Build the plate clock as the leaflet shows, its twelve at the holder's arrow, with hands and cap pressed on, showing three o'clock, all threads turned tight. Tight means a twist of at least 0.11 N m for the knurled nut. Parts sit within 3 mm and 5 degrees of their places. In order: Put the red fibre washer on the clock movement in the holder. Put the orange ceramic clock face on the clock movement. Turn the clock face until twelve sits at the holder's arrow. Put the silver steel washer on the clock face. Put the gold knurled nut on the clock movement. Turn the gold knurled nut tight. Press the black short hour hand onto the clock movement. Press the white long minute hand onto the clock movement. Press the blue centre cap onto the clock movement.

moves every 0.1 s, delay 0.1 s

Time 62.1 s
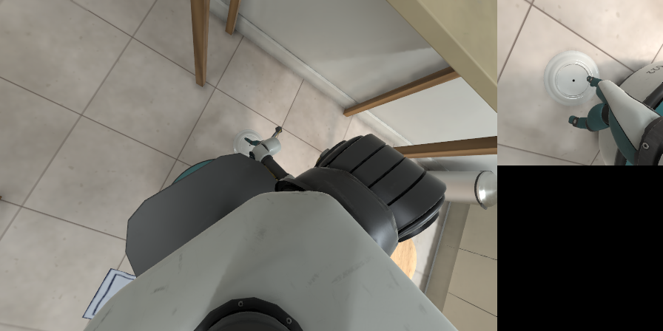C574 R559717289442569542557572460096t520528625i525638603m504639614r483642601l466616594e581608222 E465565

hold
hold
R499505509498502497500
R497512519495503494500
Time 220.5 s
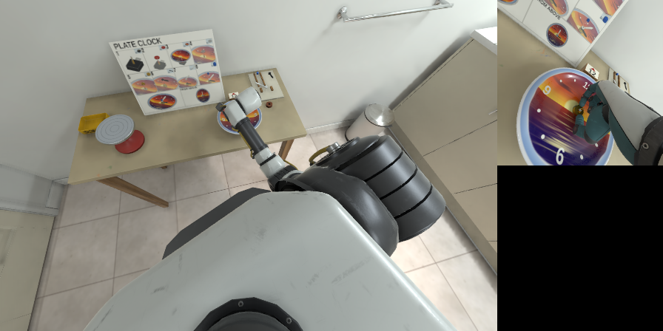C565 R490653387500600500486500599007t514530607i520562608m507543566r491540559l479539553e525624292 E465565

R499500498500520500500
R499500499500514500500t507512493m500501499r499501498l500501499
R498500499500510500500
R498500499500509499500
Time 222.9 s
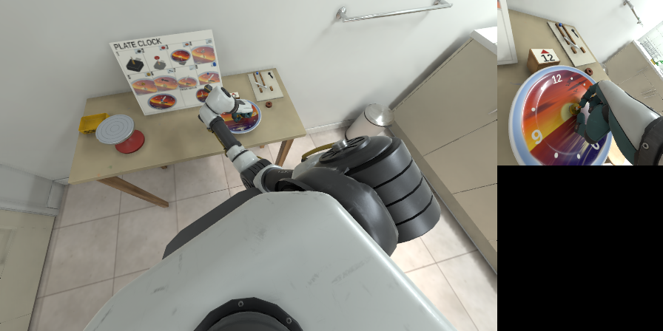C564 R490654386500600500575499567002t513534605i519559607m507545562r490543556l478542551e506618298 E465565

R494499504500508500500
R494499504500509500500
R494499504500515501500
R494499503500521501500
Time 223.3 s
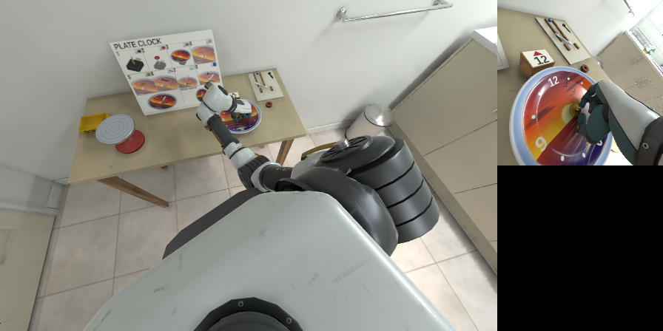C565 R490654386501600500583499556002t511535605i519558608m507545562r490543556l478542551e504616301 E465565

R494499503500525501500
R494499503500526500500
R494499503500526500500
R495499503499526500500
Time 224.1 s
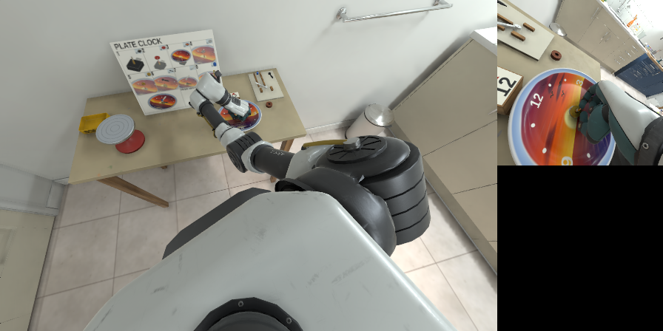C564 R490653386501600501600499495000t510539603i519556607m507545562r490543556l478542551e497604314 E465565

hold
hold
R499499501500500500500
hold
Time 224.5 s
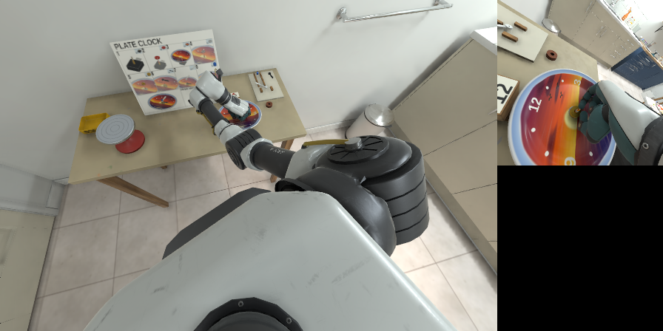C565 R490653385501600501600499493000t511540603i519555608m507545562r490543556l478542551e497604314 E465565

R498500501t508509496i502487492
hold
hold
R496501504499495501500t506506498i502488493m500500501
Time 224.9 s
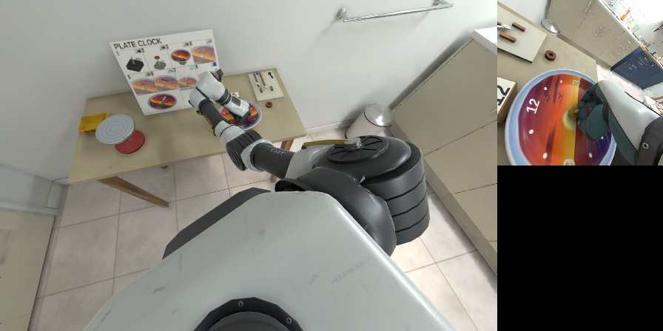C565 R490653385501600501600499492000t513543602i520553607m507545562r490543556l478542551e497604313 E465565

R495502506499490501500t505500501i500495496m500499503r500499502l500500501
R495502506499483501500t504490504i499507500m500499506r500499504l501498505
R495502506500476501500t504485505i498514501m500497508r500498509
R496502505500465501500t504481506i498515501m500499508r500499505l501498506
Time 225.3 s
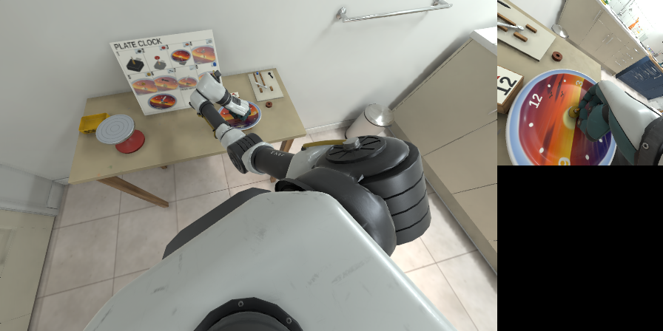C564 R490653386501600500599499512000t512542601i518559607m507544568r490542560l478540555e498608311 E465565

R495502505500455501500t506479508i499510501
R494502504499448501500t508479507m500501504r500500502l500499503
R495501504500447500500t511483504l500500502
R500499501500447499500t503498500r500500502
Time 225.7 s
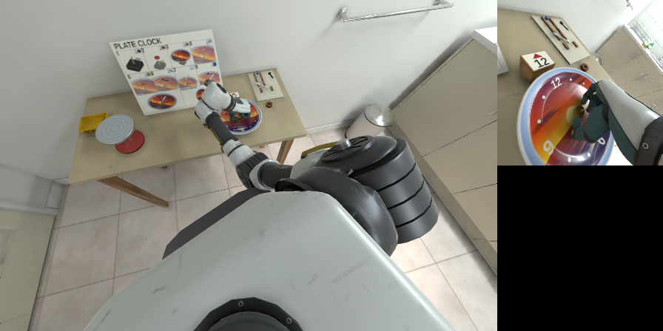C565 R489654387499600500572501569021t519519608i517568608m507543574r490541564l478539559e507618298 E465565

R502498500501448499500t499505499r500500502
R502498499501448500500t497508499r500499501
R501498499501448501500t497505499r500499501
R499498500500448501500
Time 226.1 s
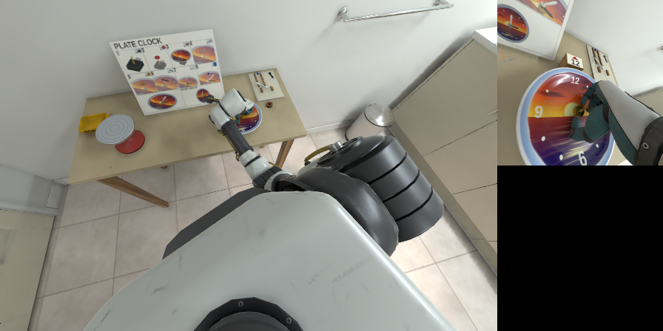C565 R490654387500600500510500600016t518524607i517568608m507543574r490540566l478539560e521624292 E465565

R499498501500449500500
R498498501500453500500
R499498499500460501500
R499498499500475501500
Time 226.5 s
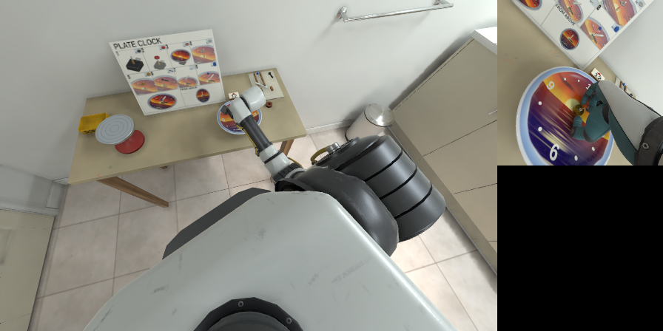C565 R489654387501600500449500586015t517525607i517568608m507543574r490540566l478539560e535623297 E465565

R499498499500490501500
hold
hold
R500498499500500500500
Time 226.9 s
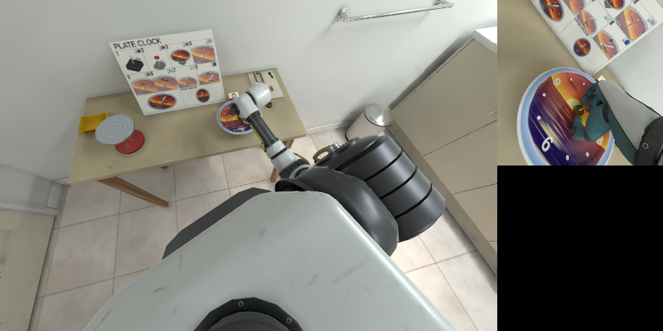C565 R489654387500600500441500581015t517525607i517568608m507543574r490540566l478539560e538622298 E465565

Rt500503500i500495500
R500499499500501500500
R499499498500503500500i500495500
R499499498500503500500t501503500i501495500
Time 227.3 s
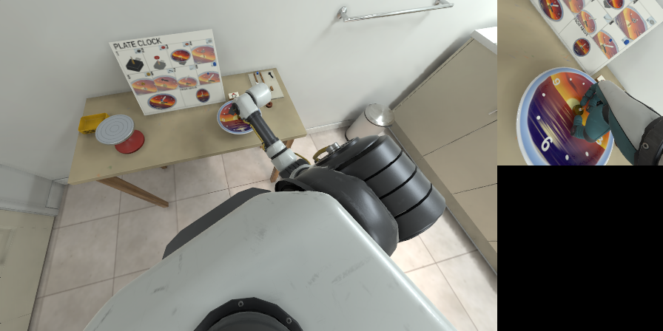C565 R489654387500600500442500582011t517528607i518564608m507543574r490540566l478539560e537622298 E465565

R499498498500503500500i500499500
hold
R500499499500503500500t500503498i501495497m500500499r500500499l501500499
R500499499500503500500t500507496i502490495m500500497r500500497l501500497
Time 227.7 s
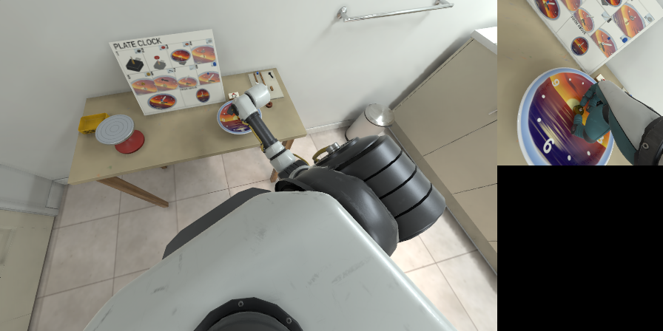C565 R489654387500600500445500584009t517530607i518563608m507543574r490540566l479539560e537622297 E465565

R499499499500505500500t501511494i503486493
R499498498500508500500m500500497r500500497
R499498498500514500500t501513494i502486493m500500497r500500497l500500498
R499498498500520500500m500500497l501500498
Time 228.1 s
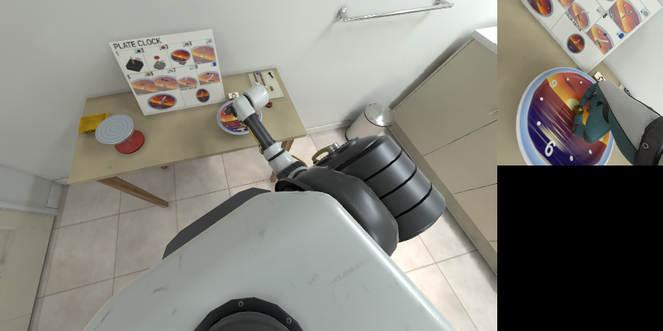C565 R489654387499600500455500589008t516530606i518562608m507544571r490540562l479539556e534623295 E465565

R500499498500524499500t503513494m500500497r500500497l501500498
R500499499500526499500m500500497r500500497l500501498
R500499499500527500500
R499499498500527500500m500500497r500501497l500500498
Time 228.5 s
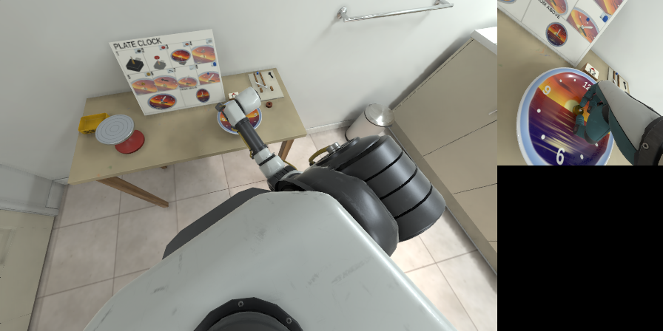C565 R490653387500600500487500599007t514530607i518562608m507544567r490540559l479540554e526624293 E465565

R498499498500523500500t506513493i503487493m500500497l500501498
R498499498500517500500
R498499498500512500500
R497499498500509500500t507513493m500501499r499501499l500501499
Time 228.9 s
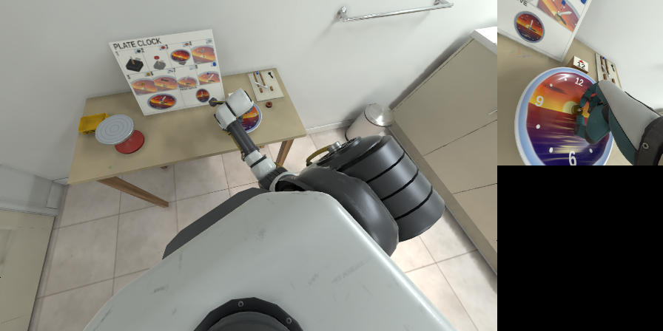C565 R490653387499600500512500599006t513531607i520562608m507544564r490541557l478541552e520624292 E465565

R497499499500509499500
R497499499500509500500
R497499499500513500500t509512493m500501499r500502499
R497499498500519500500
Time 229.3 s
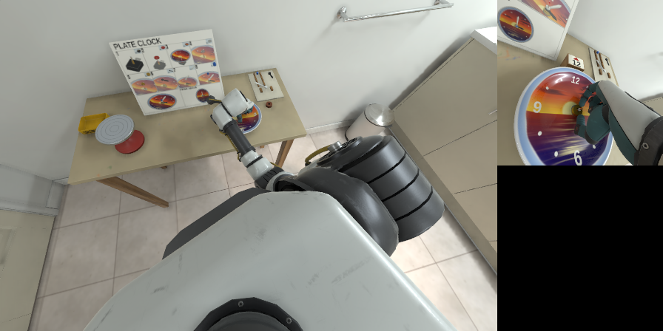C565 R490653387500600500525500597006t512531607i520561608m507545563r490542556l478542551e517623292 E465565

R496499498500524500500
R496500499500526500500
R495499499500523500500t510512493i500488494
R495499500500517500500
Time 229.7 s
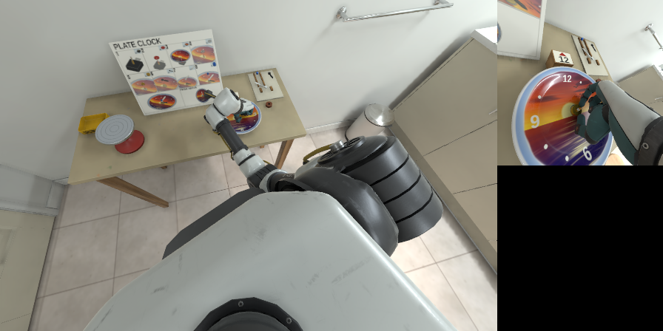C565 R490653386500600500555500584005t512533606i519560607m507545563r490543556l478542551e510621294 E465565

R495499501500511500500
R494499502500509500500t511511494i502490496
R494499502500509501500
R494499502500509501500t506509495i502489494
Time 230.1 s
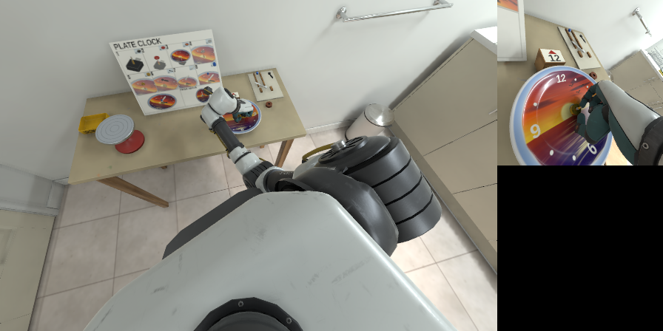C565 R490654386500600500566500575003t514534605i518559607m507545563r490543556l478542551e508619296 E465565

R493499504500512501500
R493498504500519500500
R493498504500524500500
R494498503500526500500t507511495i503487494
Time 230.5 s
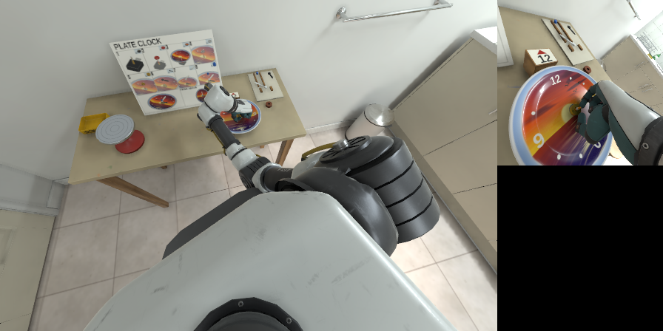C565 R490654386500600500582500558001t511535605i518558607m507545563r490543556l478542551e504616300 E465565

R494498503501526500500
R494498503501526500500
R492499505500526501500
R492500505499526501500
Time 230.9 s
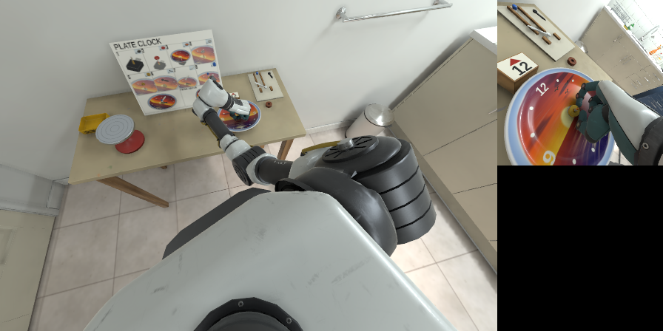C564 R490653386500600501597500525000t513540602i527557608m507545563r490543556l478542551e499610307 E465565

R493501504499524501500
R494502503500521500500
R495502502500516500500t506502501
hold
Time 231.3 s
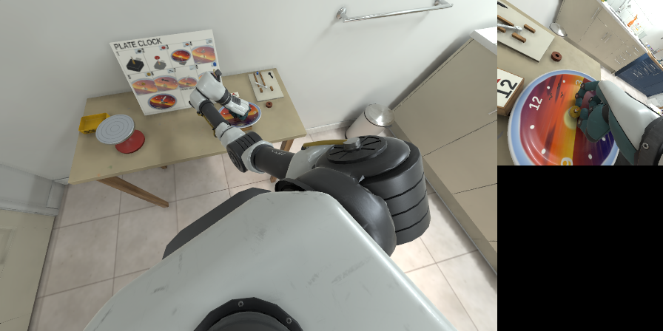C565 R490653386501600501600500495000t512544599i527556608m507545563r490543556l478542551e497604314 E465565

R496502502t506503501i494487493
R496502502499500501500
hold
Ri499486491
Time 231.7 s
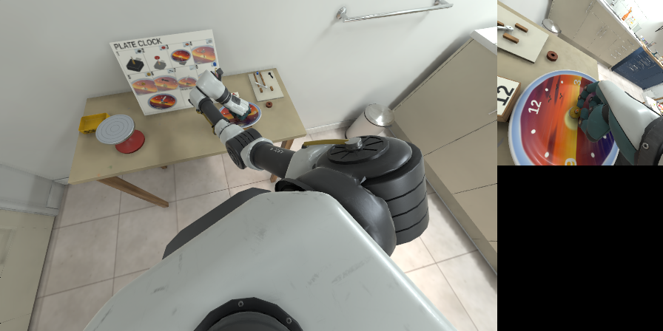C565 R490653386500600501600500493000t512545600i521555608m507545563r490543556l478542551e497603315 E465565

R499499501500500500500t506504500i500486491
hold
R498500501
Rt506506499i502487492
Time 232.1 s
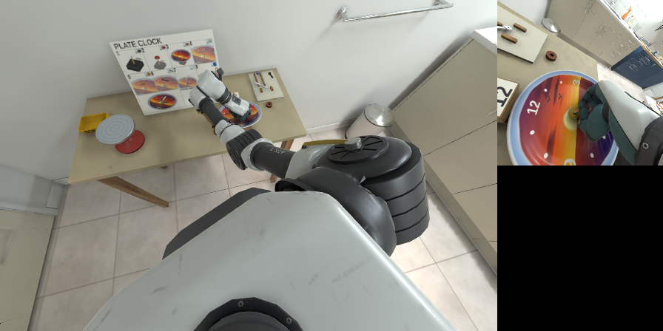C565 R490652385500600501600500492000t513544601i519553608m507545563r490543556l478542551e497604314 E465565

hold
R496502502499496500500t505502500i501492494m500499502r500499502l501499501
R495503503499492500500t505493504i500503498m500498507r500497503l501498503
R495504503499485501500t504485505i498513499m500499507r500498508l501497506
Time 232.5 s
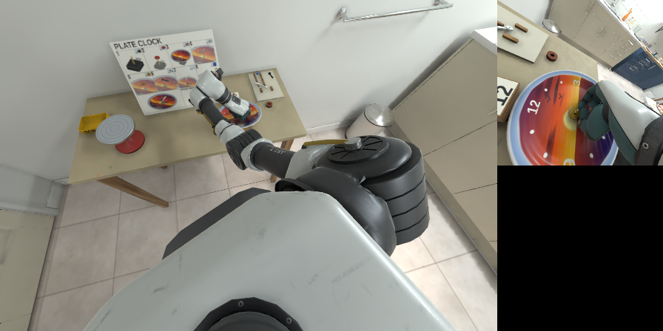C565 R490652386501600500600499497000t513544601i519554608m507544565r490542557l479541552e497604314 E465565

R495503503500478501500t504484504i498514500r500497506l501498507
R496503503500467500500t505480506m500500502r500500503l500499505
R495503503500457500500t507477508m499500505r500500502
R496503503500450500500t509478508r500500502l500500501
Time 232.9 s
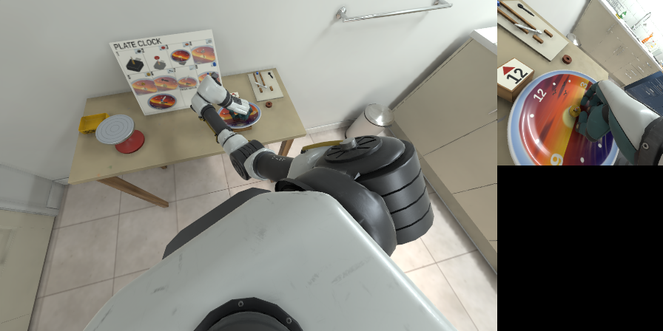C565 R489653386499600500593501536012t514528604i517568608m507544571r490540563l479539559e501612305 E465565

R499501502500448499500t507488504m500500504r500500502
R501499500500448499500t500503500r500500502
R502497499500448500500t497508499
R501497499501448500500t497508498
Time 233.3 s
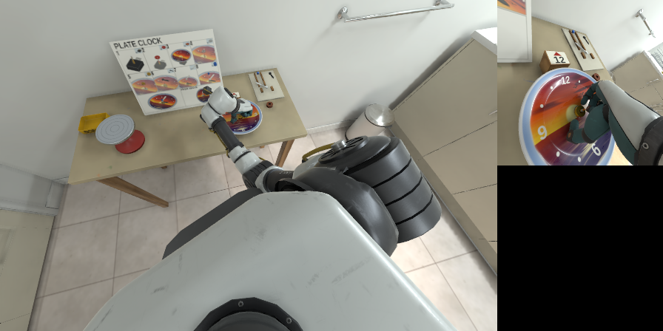C565 R490654386500600499547501588019t519521608i517568608m506543574r490540565l479539559e512621293 E465565

R500498500501448500500t498504499
R499499500500448500500
R499498501500448500500
R499498500500453501500
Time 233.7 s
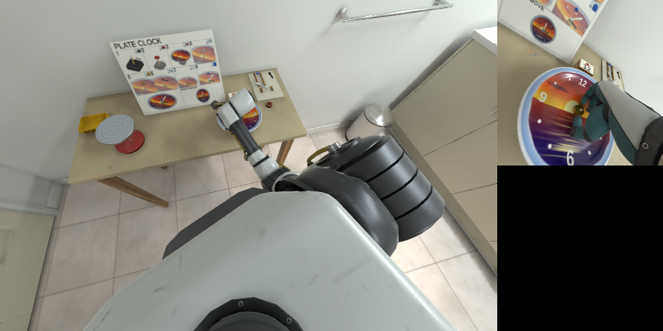C565 R489654387501600500479500598015t517525607i517568608m507543575r490540566l479539559e528624293 E465565

R499498500500458501500
R499498499500472501500
R499498499500487501500
hold
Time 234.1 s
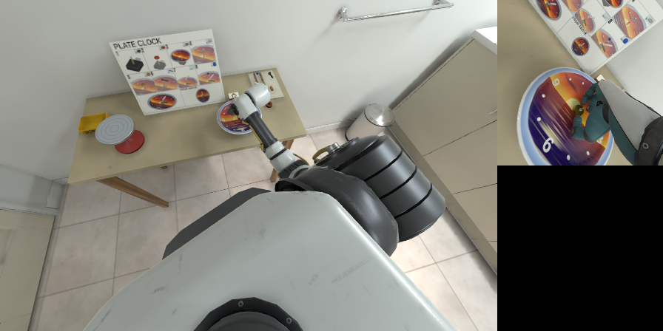C565 R489653387500600500441499581015t517525607i517568608m507543575r490540566l479539559e537622298 E465565

R500499499
hold
hold
R500499499500501499500t500502500i500497500
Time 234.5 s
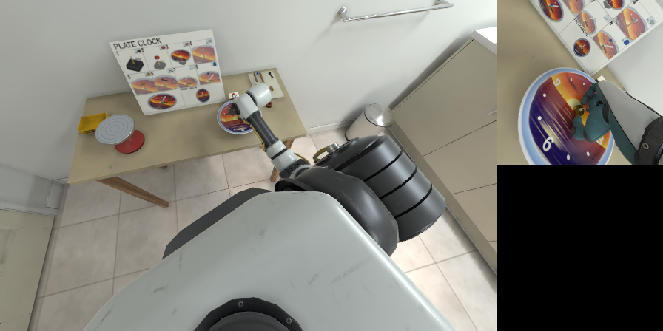C565 R489654387499600500442500581015t517525607i517568608m507543575r490540566l479539559e538622298 E465565

R499499499500502499500t500503500i500495500
R499498499500502500500t500503500
R499498499500502500500t500503500i500495500
R500498499500503500500t500503500i500499500
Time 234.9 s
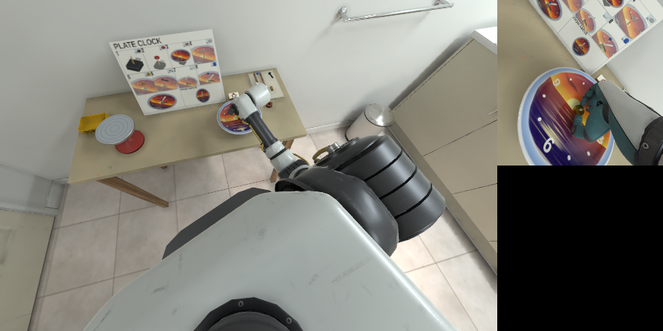C565 R489654387500600500444500583010t517528607i518564608m507543575r490540566l479539559e537622298 E465565

R500499499500503500500t500503500
R500499499500503500500t500501498i500497498m500500499
R499499499500504500500t501505497i502491496m500500497r500501498l500501498
R499499499500507500500t501510495i502487494r500500497l501500497
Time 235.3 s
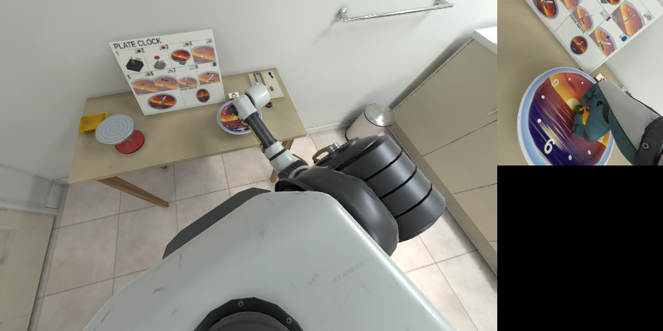C565 R489654387500600500448500585008t517530606i518563607m507544573r490540565l479539559e536623297 E465565

R499499499500510500500t501509496i502489495m500500497
R500499498500516500500t502510496m500500497r500500497l501501497
R500499498500522499500t502511495i502488494m500500497r500500497l501500498
R500499498500526499500t503511495m500500497l500500498
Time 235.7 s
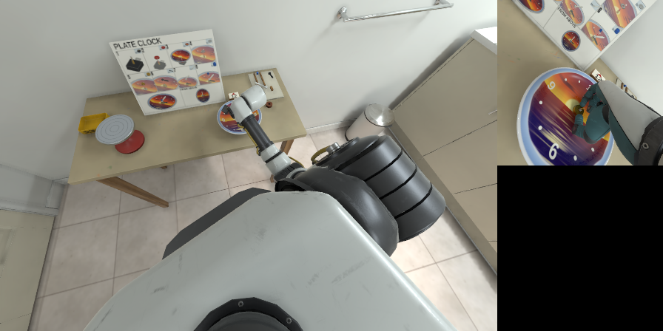C565 R489653387500600500466500594008t515530606i518562608m507544570r490540561l479540555e531624294 E465565

R499499499500527500500m500500497r500500497l500500498
R499499498500526500500m500500497l500500498
R499499498501525500500
R498500498500520499500t506511494m500500497r500501498l500501498
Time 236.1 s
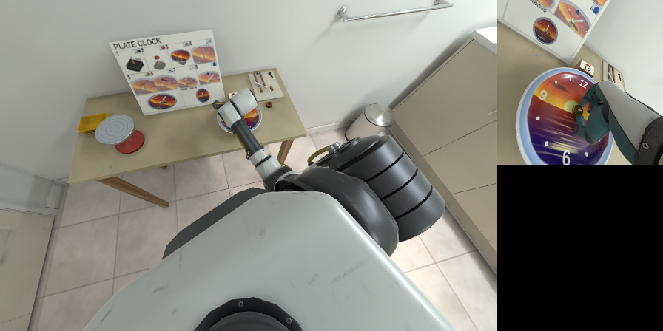C565 R490653387500600500500500600007t514531607i518562608m507544566r491540559l479539553e523624292 E465565

R497500499500514499500
R497500499500510500500
R497500499500509500500m500501498r499501499l500501499
R497500499500509500500
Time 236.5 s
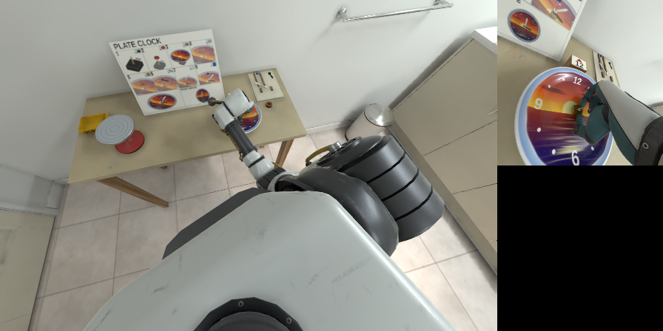C565 R490653387500600500517500599006t513531607i518561607m507544564r490541557l479541552e519623292 E465565

R497500499500509500500
R497500499500509500500t508511494i502490495r500501499
R497500499500509500500
R496500499500509500500
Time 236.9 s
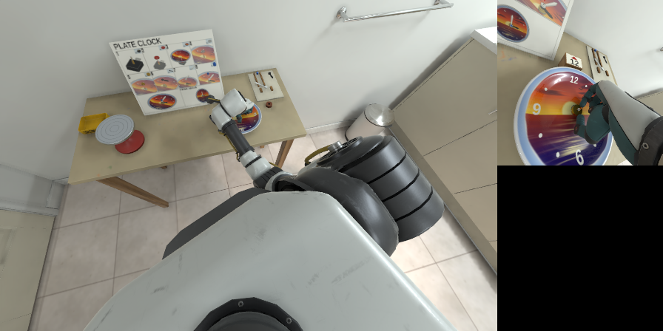C565 R490653387500600500528500596006t513531607i518561607m507545562r490542556l478541551e516623292 E465565

R496500499500509500500
R496500500500509500500
R496500500500510500500
R495499500500516501500
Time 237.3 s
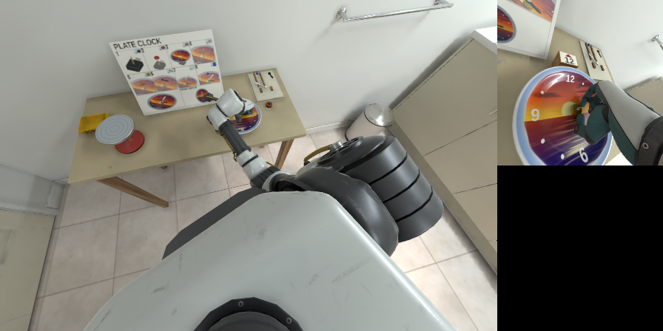C565 R490653387501600500540499592005t513532606i518561607m507545562r490542556l478541551e514622293 E465565

R495499500500522501500
R494499501500525500500t509509495r500501500
R494499501500526500500
R494499502500526500500
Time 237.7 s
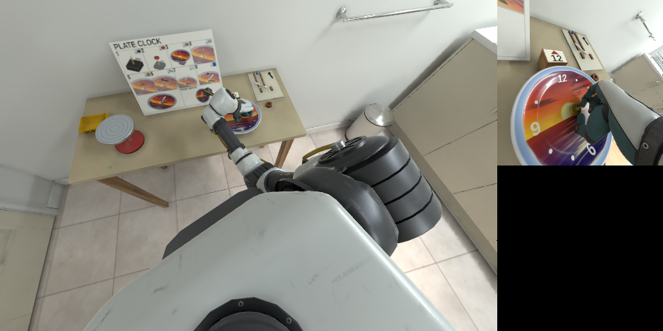C565 R490654386501600500567499575003t513534605i518559607m507545562r490543556l478541551e508619296 E465565

R493498503500525501500t505507496i502491495
R493498504500520500500t505510496i502488495
R494498505500514500500t506510496
R494498504500509500500i502488495
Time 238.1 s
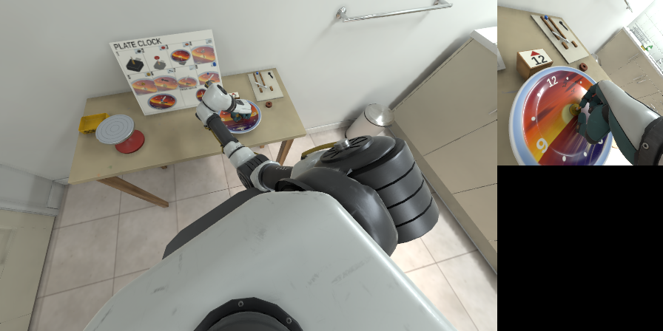C565 R490654386501600500585499553001t511535605i518558607m507545562r490543556l478541551e503616301 E465565

R494499504500508501500t507510495i502488494
R494499503500508501500
R494499503500510500500
R494499503500515500500
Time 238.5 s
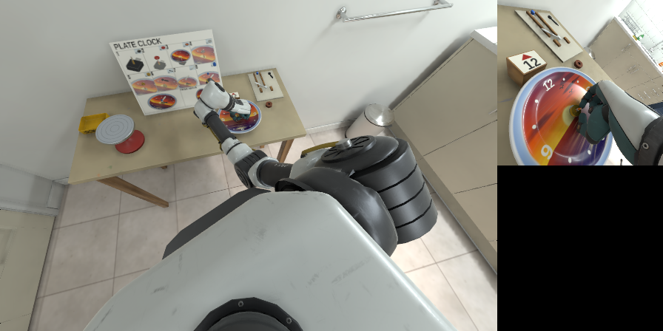C565 R490653386500600500591499542000t510536605i518557607m507545562r490543556l478541551e502614303 E465565

R494499503500521500500
R494499503500525501500
R494499503500526501500
R494499504500524501500
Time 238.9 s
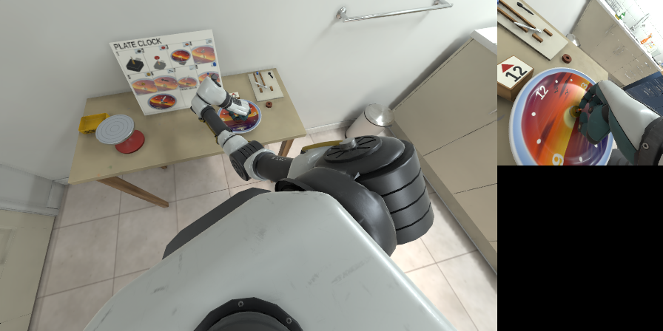C565 R490654385500600500599500512000t510539603i519557607m507545562r490543556l478541551e498608310 E465565

R495499504500520500500t509509497i503487494
R496499505500512500500
R496499505
hold
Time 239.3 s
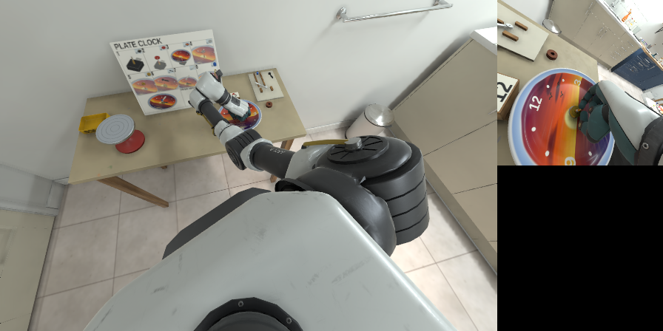C564 R490653385501600500600499493000t510540603i519556608m507545562r490543556l478541551e496604314 E465565

R496500505499500501500
hold
hold
hold
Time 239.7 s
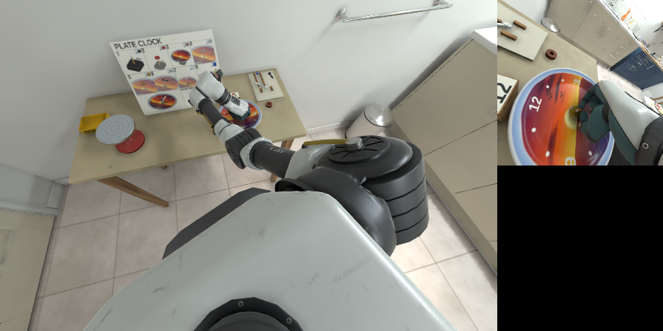C564 R490653385501600500600499493000t510540603i519556608m507545562r490543556l478541551e496603315 E465565

R498500501500500500500
hold
Rt509509496i503486492
hold
hold
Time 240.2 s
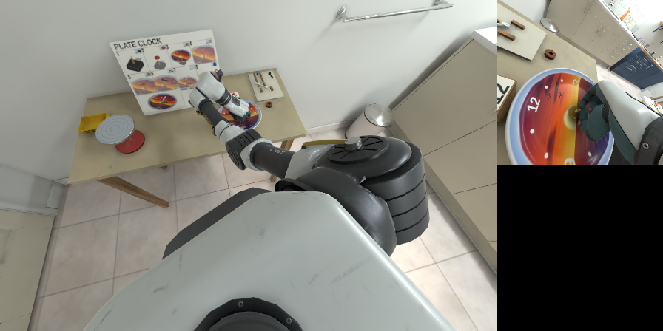C565 R490653385501600500600499492000t512543602i519553607m507545562r490543556l478541551e497604314 E465565

hold
R495500505500495501500t507507497
R494500507500491501500t506502499i502493495m500500502r500500501l500500501
R494500507500483501500t505492504i500504499m500499507r500499504l500499503
R495500507500476501500t504485503i498513500m500499506r500499506l501498507
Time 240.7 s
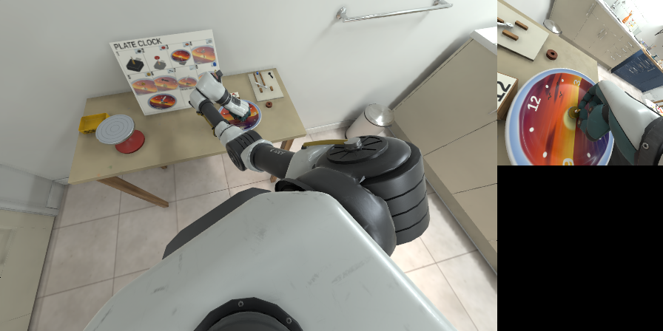C564 R490653385501600500600499499000t513544602i520554608m507545563r490543557l478541551e497606313 E465565

R495501507500464501500t504483505i497514500m500498508r500499505l500498505
R496501506500455501500t505478507i497512501m500500506
R494500505500448501500t507478507i499504500r500500502l500500502
R494501504500447500500t510479506r500500502
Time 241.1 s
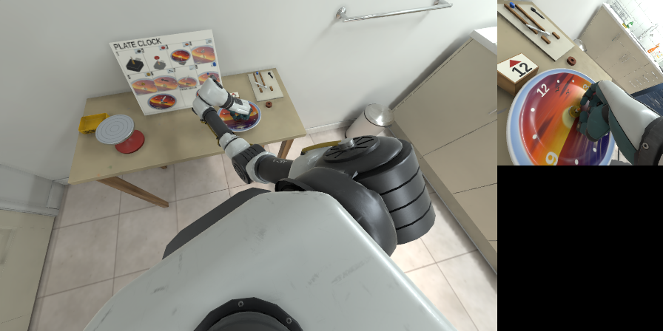C565 R490653386500600500588500547008t511532604i517569608m507543573r490542562l478539557e503616301 E465565

R497500502500448499500t506494501
R501499500500448500500t500504499r500500502l501500502
R502497500501448500500t498508498r500499501
R502497500501448500500r500499501
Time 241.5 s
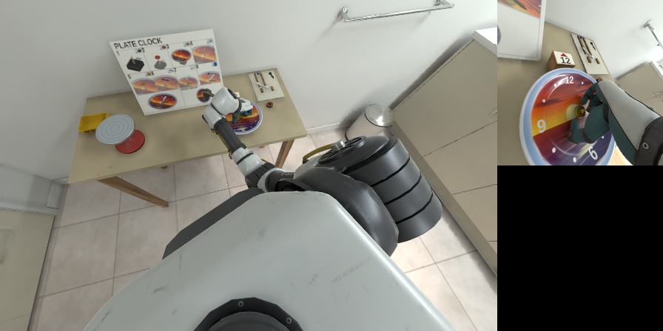C565 R490654387500600499536501593020t519521607i517568607m507544574r490542565l479539559e517623292 E465565

R500498500501448501500t499503499r500499501
R499498500500449501500
R498498500500453500500
R498498500500460500500
